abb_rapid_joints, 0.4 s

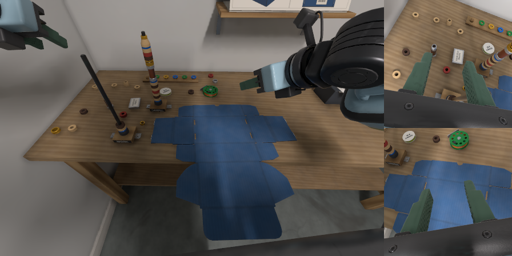R joints 100 52 -47 130 57 -88 -131, 536 -202 1041, 73 21 -65, 29 -96 1, 44. L joints 142 55 -85 110 68 -79 -123, 609 279 1131, 76 1 -65, 2 -100 0, 43. Torso joints 358. Base. Head -6 49. Camera 209 -8 1256, 66 -7 -75, -10 -99 0
T_ROB_R: MoveAbsJ [100.0,52.1,-47.5,130.5,56.6,-87.6,-131.3], vmax, fine, tool0;
T_ROB_R: g_MoveTo 44.3;
T_ROB_L: MoveAbsJ [141.7,55.2,-84.9,109.5,68.1,-79.1,-123.2], vmax, fine, tool0;
T_ROB_L: g_MoveTo 43.0;
Set_torso [357.6];
Set_base [0.0,0.0,0.0];
Set_head [-5.8,48.7];

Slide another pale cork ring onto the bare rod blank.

T_ROB_R: MoveAbsJ [100.1,52.0,-47.4,130.5,56.7,-87.7,-131.3], vmax, fine, tool0;
T_ROB_L: MoveAbsJ [137.3,54.6,-88.4,95.6,64.4,-70.1,-130.3], vmax, fine, tool0;
Set_head [-5.8,48.6];
